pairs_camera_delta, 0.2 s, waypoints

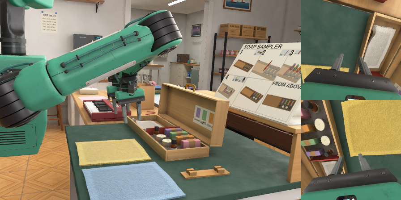R -74 78 1094, 9 97 23, -93 17 -33, 48. L -134 48 1248, 9 97 22, 93 -16 32, 49. Base. Camera 379, 5 -98 -17

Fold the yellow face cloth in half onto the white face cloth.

R: position x=-13 y=+11 z=-40 rotation rx=+0.2 ry=+0.3 rz=-1.4 grip=+4 | L: position x=-13 y=+12 z=-41 rotation rx=+0.3 ry=+0.4 rz=-1.5 grip=+3 | base forward=+0 left=+0 turn_left=+0.0
